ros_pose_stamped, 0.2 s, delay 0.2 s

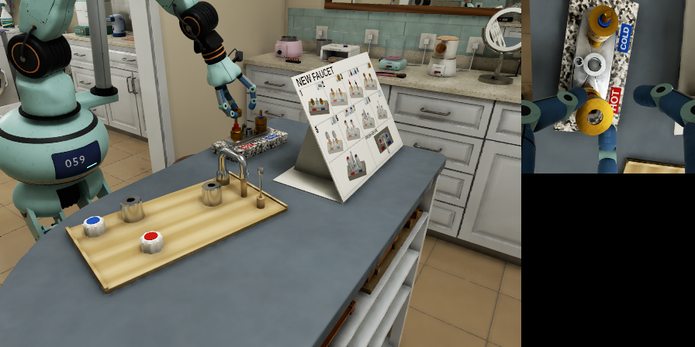R 448 288 972, 20 33 -92, 91 -41 5, 43, tips 0 -30 148, 30 17 147, -21 11 147. Camera 1140 -494 1292, -55 70 -45, 79 62 0
pose: {position: {x: 0.4482, y: 0.2881, z: 0.9715}, orientation: {x: -0.821, y: -0.536, z: -0.177, w: 0.084}}
gripper: {position: 0.0429}
thumb: {thumb_x: 0.0000, thumb_y: -0.0303, thumb_z: 0.1483}
index: {index_x: 0.0300, index_y: 0.0173, index_z: 0.1468}
middle: {middle_x: -0.0206, middle_y: 0.0110, middle_z: 0.1467}

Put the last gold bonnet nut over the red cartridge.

pose: {position: {x: 0.4492, y: 0.2880, z: 0.9406}, orientation: {x: -0.821, y: -0.534, z: -0.178, w: 0.093}}
gripper: {position: 0.0274}
thumb: {thumb_x: 0.0000, thumb_y: -0.0256, thumb_z: 0.1471}
index: {index_x: 0.0301, index_y: 0.0174, index_z: 0.1468}
middle: {middle_x: -0.0157, middle_y: 0.0051, middle_z: 0.1445}
